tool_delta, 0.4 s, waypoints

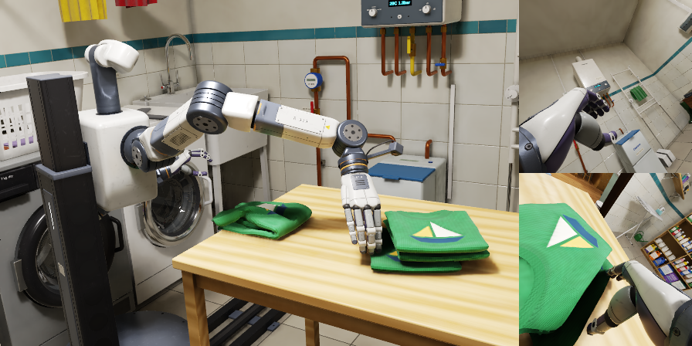R 203 481 1088, 1 100 -3, 5 -3 -100, 96, tips 15 -12 123, 21 104 125, 4 105 125, -12 106 122, -28 105 102. L -240 553 2004, 88 41 26, -39 91 -12, 40, tips 15 -19 124, 21 -75 125, 4 -74 125, -13 -75 121, -27 -77 109. Base. Camera 1314, -2 28 96, 100 7 0

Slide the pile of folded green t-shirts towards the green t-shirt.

R489501510504500491500t500500500i500502500m497500501r500500500l500500500 L501500500500500500501t500501500i500501500m500499500r500500500l499500500
